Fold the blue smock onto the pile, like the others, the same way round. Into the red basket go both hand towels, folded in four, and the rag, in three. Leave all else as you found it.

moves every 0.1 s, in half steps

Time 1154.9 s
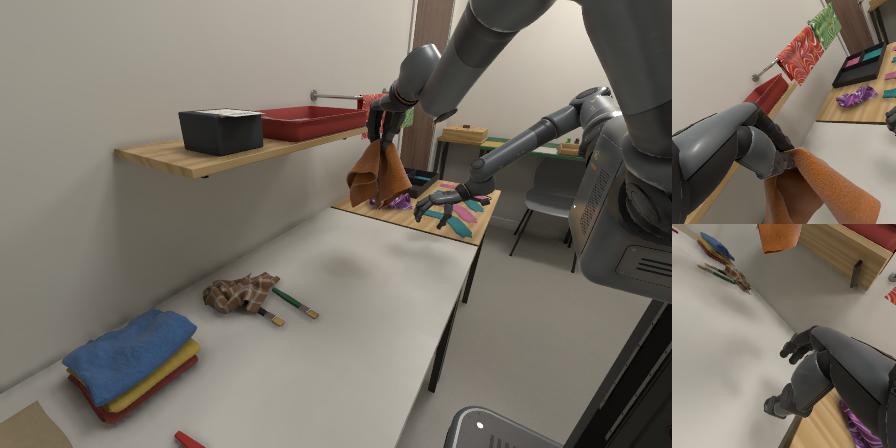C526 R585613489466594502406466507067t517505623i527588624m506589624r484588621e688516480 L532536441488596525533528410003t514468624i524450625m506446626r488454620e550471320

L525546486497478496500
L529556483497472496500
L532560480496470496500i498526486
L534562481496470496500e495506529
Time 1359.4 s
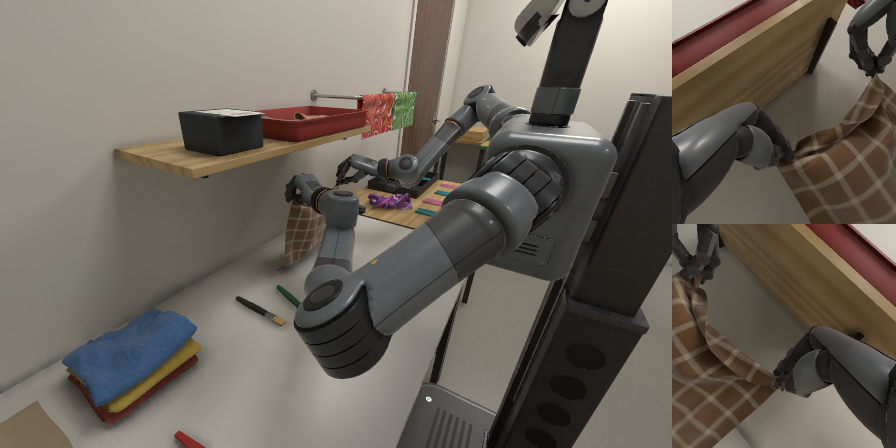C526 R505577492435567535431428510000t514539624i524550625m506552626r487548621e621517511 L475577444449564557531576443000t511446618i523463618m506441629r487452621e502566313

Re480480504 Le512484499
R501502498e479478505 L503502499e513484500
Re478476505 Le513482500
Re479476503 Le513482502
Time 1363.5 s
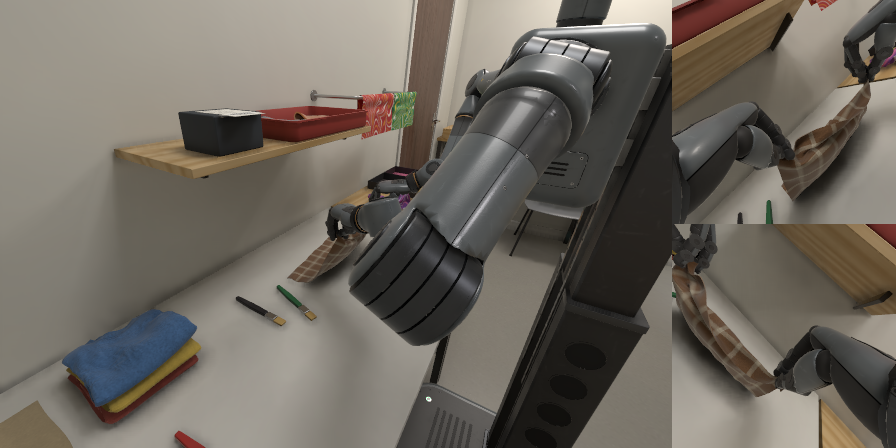C526 R535599475466593513410463522000t514539625i524551625m506552626r487548621e620505513 L507595424482591539550542424000t511447619i523462619m506441630r487452621e517540300

R528530485491500487500 L529530483491502487500
R528532485491500487500 L529530483493502488500
R525532486491500487500 L527532482493502488500
R524532487493500488500e507516499 L525534481491502487500e496496498
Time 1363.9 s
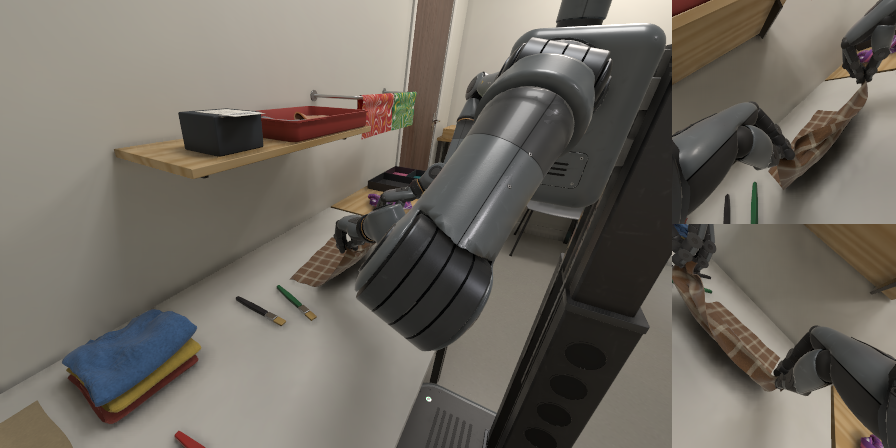C526 R541607472475597507407474524000t514539625i524551625m506552626r487548621e621507512 L513602420492594533553533421000t511447619i523461619m506441630r487452621e518540299

R525534486493498488500 L526534484491502487500e496496500
R525534486493498488500 L523534485493502488500
R522534486493500488500 L523534485493502488500
R517528488494500490500 L520528487494502490500
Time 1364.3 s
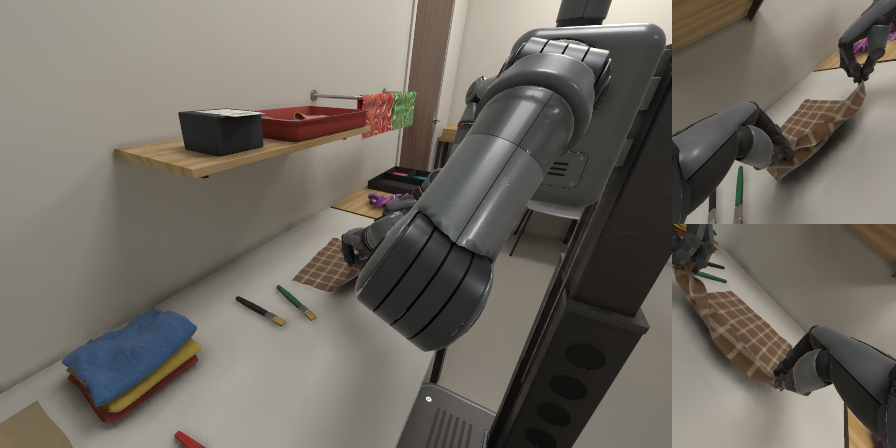C526 R547614469484599501404484524000t514539625i524551625m506552626r487548621e621511512 L518609416501596528554523419000t511447619i523461619m506441630r487452621e518540299

R512520493495500493500 L512520493496502494500
R506510496 L506512496497500496500
hold
hold
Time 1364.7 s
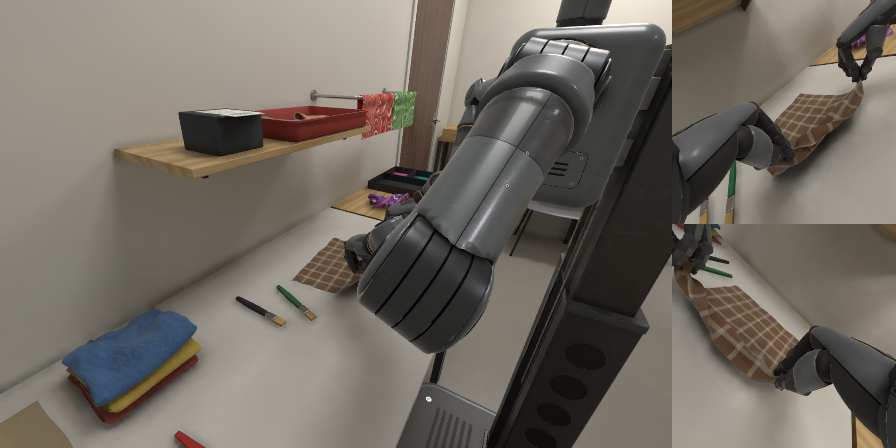C526 R549617467487599499404487525000t514539625i524551625m506552626r487548621e621512512 L520612415504597526554519418000t511447619i523461619m506441630r487452621e518541299

L500498500
hold
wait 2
R498500499500498496500 L498498499499498497500
R494500499497498492500 L496496496496496494500
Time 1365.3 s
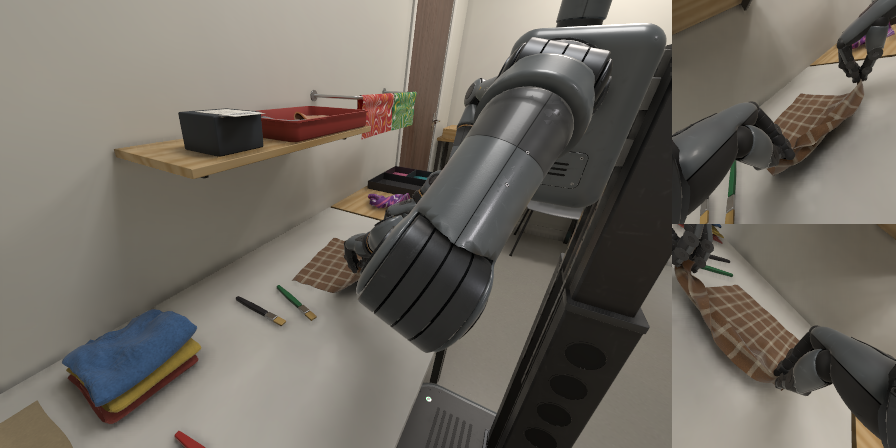C526 R548617467489599499404489524000t514539624i524551625m506552626r487548621e620511512 L520612415505597525555518419000t511447619i523461619m506441630r487452621e518540299

R487500498495496488500 L492496494495494488500
R483500498491494487500 L489496495492492485500
R482500500492494485500 L486496497492492485500
R483500503492494485500 L486498497492492485500
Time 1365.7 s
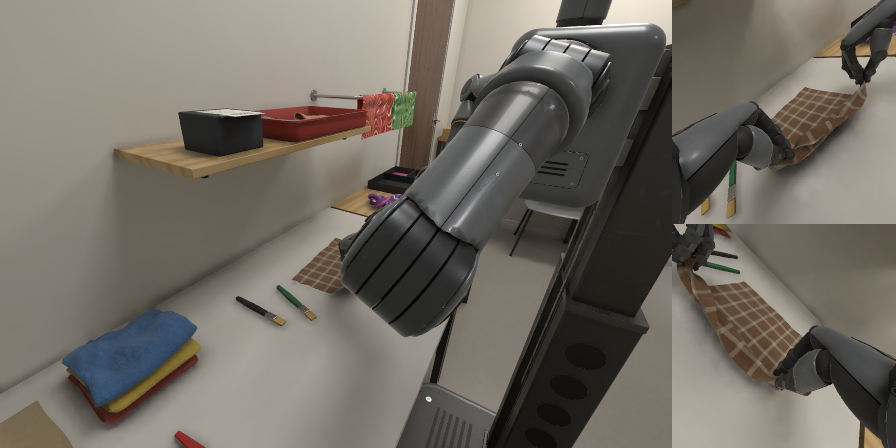C526 R545617467499600493402500521000t514539624i524551625m506552626r487548621e616509512 L518611414514597521561508421000t511447619i523461619m506441630r487452621e515537300

R485500504492494485500 L486500497490492484500
R485500504492496485500 L485500499490494484500
R483502503493498483500 L480502504492498485500i500498501e468476520
R482504505493498483500 L477504506493502483500
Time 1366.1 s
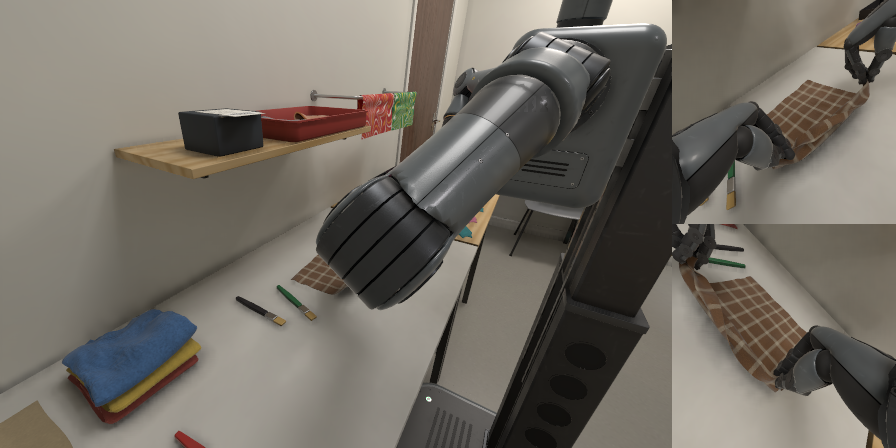C526 R542617467511598487402513518000t514539624i524551625m506552626r487548621e610505512 L515612414525596515564495423000t511447619i523461619m506441630r487452621e509533303

R481504506495498484500e464488496 L474508507493502483500
R484506505493500483500e462486495 L473510509493502483500
R485508504493500483500e459486493 L475510510493502483500
R484508505493500483500e455484491 L479512510491502482500
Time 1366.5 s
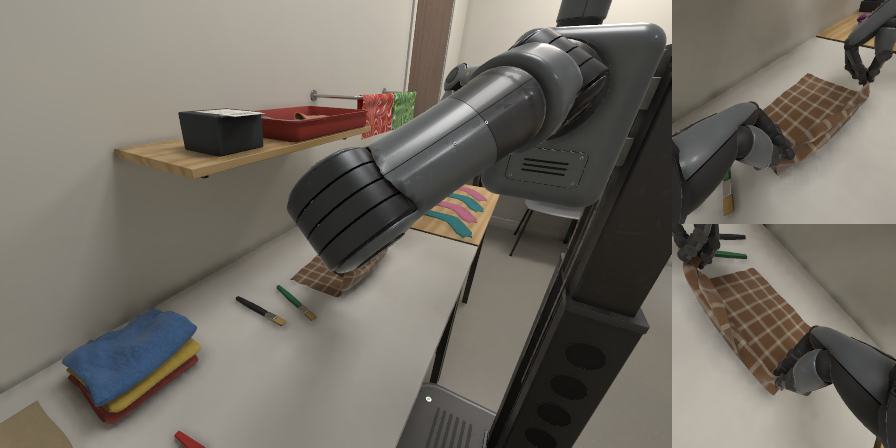C526 R539619468523595481405526516000t514539624i524551625m506552626r487548621e602502511 L509614416537592509561483423000t511447619i523461619m506441629r487452621e503528309

R485510508493500483500e453484490 L480514508492502485500t507492497m500517492
R486512506493498483500 L480518508492502485500
R487512505493498483500 L483520507494502486500
R486512506495500484500e444480479 L485518508495502487500
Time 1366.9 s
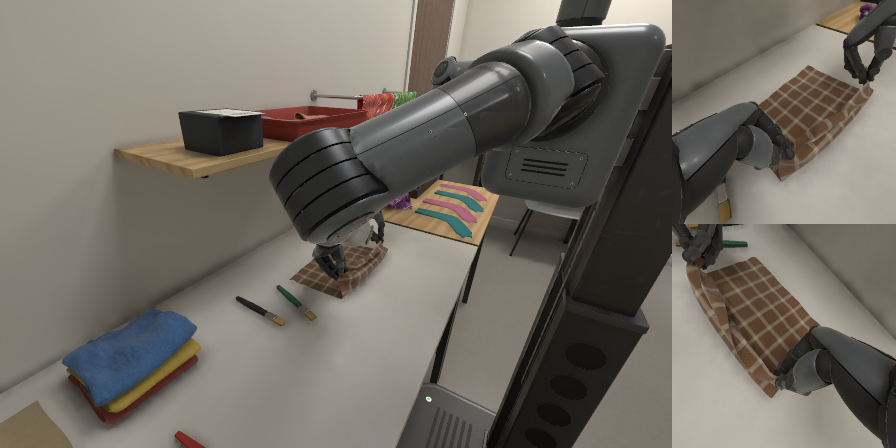C526 R536621469535591476409539513000t514539624i524551625m506552627r487548621e590498508 L506618417548588504557472423000t512447619i523461619m506442629r487452621e497525316

R490510506495500487500m500490495 L488516505495502488500
R494508504497500492500 L492510503
R496506503 L497506501499500497500
hold
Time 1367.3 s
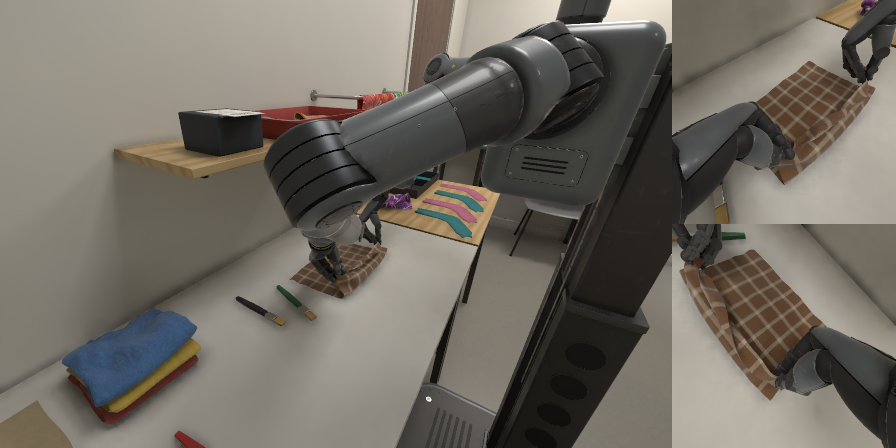C526 R535623470539588474411543512000t514539624i524551625m506552627r487548621e583496504 L505620418552585502556468423000t512447619i523461619m506442629r487452621e495524321

R502500501500500500500
hold
hold
hold
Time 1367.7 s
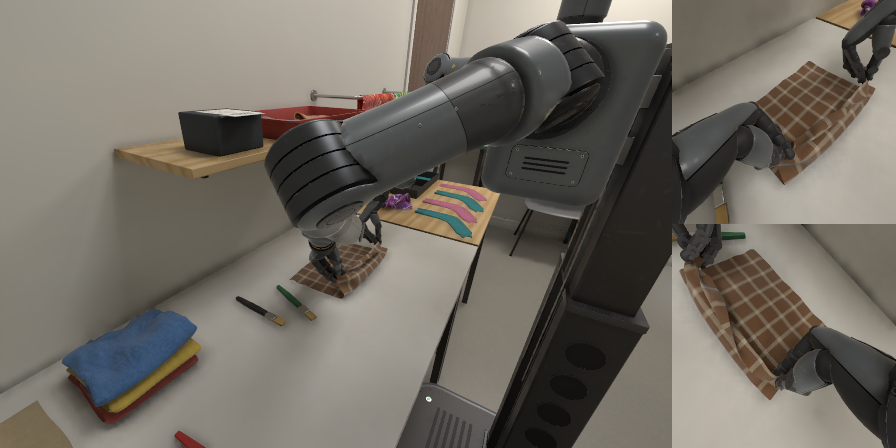C526 R535623470539588474411543512000t514539624i524551625m506552627r487548621e583496504 L505620418552586502556468423000t512447619i523461619m506442629r487452621e495524321

hold
R501502498 L500506500
R500504500e505508503 L498512499
R500506500e505512503 L500514500
